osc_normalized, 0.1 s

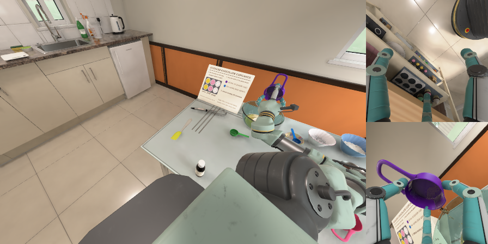R 201 -746 208, 28 -94 19, -7 -21 -97, 78, tips 0 -52 146, 36 21 146, -41 24 146. L 66 622 140, 0 0 -100, -1 -100 0, 142, tips 0 82 147, 71 -41 147, -71 -41 147. Base. Head -40 45. Camera 82 -52 548, 54 -46 -70, -64 -77 0

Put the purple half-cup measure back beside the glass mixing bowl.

[0.000, 0.000, 0.000, 0.000, 0.000, 0.000, 0.11, 0.000, 0.000, 0.000, 0.000, 0.000, 0.000, 0.000, 0.000, 0.000, 0.000, 0.000, 0.000, 0.000, 0.000, 0.000, -1.00, 0.000, 0.000, 0.000, 0.000, 0.000, 0.000, 0.000, 0.000, 0.000, 0.000, 0.000, 0.000, 0.000, 0.000]
